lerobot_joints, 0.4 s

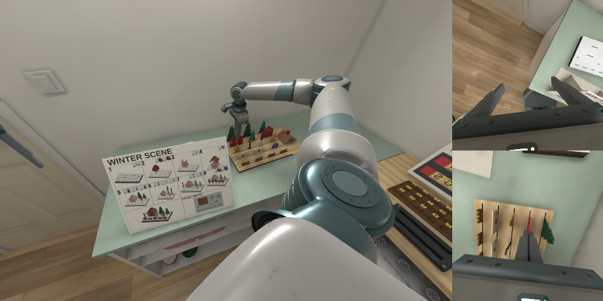R joints 91 78 -103 92 90 -78 -51, 525 -601 86, 0 0 -100, 91 -41 0, 2. L joints 104 27 -90 79 101 -99 58, 684 160 308, -1 1 -100, 9 -100 -1, 128. Torso joints 705. Base. Head -47 44. Camera 112 -62 633, 49 -53 -70, -73 -68 0
{"right_j1.pos": 91.4, "right_j2.pos": 77.6, "right_j3.pos": -103.0, "right_j4.pos": 92.3, "right_j5.pos": 89.7, "right_j6.pos": -78.3, "right_j7.pos": -50.8, "right_grip.pos": 1, "left_j1.pos": 103.8, "left_j2.pos": 27.2, "left_j3.pos": -90.1, "left_j4.pos": 79.5, "left_j5.pos": 100.9, "left_j6.pos": -98.5, "left_j7.pos": 58.1, "left_grip.pos": 100, "t1.pos": 704.6, "forward.pos": 0.0, "left.pos": 0.0, "turn_left.pos": 0.0, "pan.pos": -47.1, "tilt.pos": 44.1}

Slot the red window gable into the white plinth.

{"right_j1.pos": 93.5, "right_j2.pos": 72.7, "right_j3.pos": -100.4, "right_j4.pos": 93.1, "right_j5.pos": 90.7, "right_j6.pos": -82.9, "right_j7.pos": -45.8, "right_grip.pos": 0, "left_j1.pos": 103.8, "left_j2.pos": 27.2, "left_j3.pos": -90.1, "left_j4.pos": 79.4, "left_j5.pos": 100.9, "left_j6.pos": -98.5, "left_j7.pos": 58.0, "left_grip.pos": 100, "t1.pos": 704.7, "forward.pos": 0.0, "left.pos": -0.1, "turn_left.pos": 0.0, "pan.pos": -47.0, "tilt.pos": 44.0}
